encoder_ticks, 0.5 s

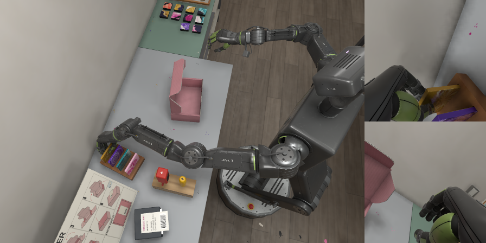R joints 66 52 -63 114 35 -50 48, 580 -148 1077, 47 19 -86, 81 31 50, 23, tips 15 28 125, 21 66 125, 4 66 125, -13 66 121, -27 68 109. L joints 71 31 -50 27 23 -53 2, 679 548 935, -11 53 -84, -98 -19 1, 2, tips 15 -36 124, 17 -53 125, 4 -54 125, -13 -52 122, -27 -51 109. Torso joints 451. Base. Camera 166 612 2025, 27 -33 -90, -78 -62 -1
2801,2645,1332,3343,2447,1484,2598,23,15,28,125,21,66,125,4,66,125,-13,66,121,-27,68,109,2858,2405,1477,2351,2307,1450,2073,2,15,-36,124,17,-53,125,4,-54,125,-13,-52,122,-27,-51,109,451,0,0,2048

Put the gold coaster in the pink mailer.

2800,2646,1332,3344,2446,1485,2598,23,15,28,125,21,66,126,4,66,125,-13,66,121,-27,68,109,2887,2449,1454,2500,2322,1314,2084,0,18,-65,112,19,-38,119,4,-47,122,-12,-47,119,-27,-51,109,452,0,0,2048
